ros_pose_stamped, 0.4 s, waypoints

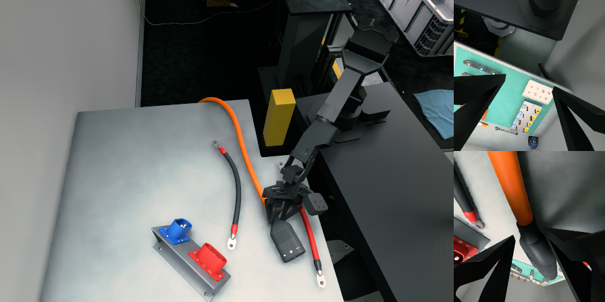R 422 -139 32, 36 45 -82, -90 -7 -43, 41. L 301 471 300, 0 1 -100, -3 100 1, 66. Camera 651 110 835, -16 -53 -84, -97 25 2
right_pose: {position: {x: 0.4225, y: -0.1387, z: 0.0321}, orientation: {x: -0.732, y: 0.611, z: 0.005, w: 0.300}}
right_gripper: {position: 0.0405}
left_pose: {position: {x: 0.3007, y: 0.4706, z: 0.3003}, orientation: {x: -0.013, y: 1.000, z: 0.005, w: 0.000}}
left_gripper: {position: 0.0660}

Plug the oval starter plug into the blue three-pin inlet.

right_pose: {position: {x: 0.4240, y: -0.1457, z: 0.0310}, orientation: {x: -0.719, y: 0.628, z: 0.139, w: 0.262}}
right_gripper: {position: 0.0404}
left_pose: {position: {x: 0.3009, y: 0.4705, z: 0.3003}, orientation: {x: -0.013, y: 1.000, z: 0.005, w: 0.000}}
